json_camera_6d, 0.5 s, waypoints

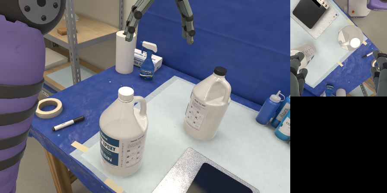R 34 -149 481, -11 80 59, -98 1 -19, 126, tips 18 -74 147, 18 74 147, -18 74 147, -18 -74 147. Camera 634, 11 -80 -59
{"arm": {"position": [0.034, -0.149, 0.481], "rotation": [0.158, 0.603, -0.782, -0.982, 0.009, -0.191], "gripper": 0.126, "thumb": [0.018, -0.074, 0.147], "index": [0.018, 0.074, 0.147], "middle": [-0.018, 0.074, 0.147], "ring": [-0.018, -0.074, 0.147]}}

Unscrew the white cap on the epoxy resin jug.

{"arm": {"position": [0.029, -0.146, 0.482], "rotation": [-0.161, 0.575, -0.802, -0.981, -0.182, 0.066], "gripper": 0.108, "thumb": [0.018, -0.062, 0.147], "index": [0.018, 0.061, 0.147], "middle": [-0.018, 0.061, 0.147], "ring": [-0.018, -0.061, 0.147]}}
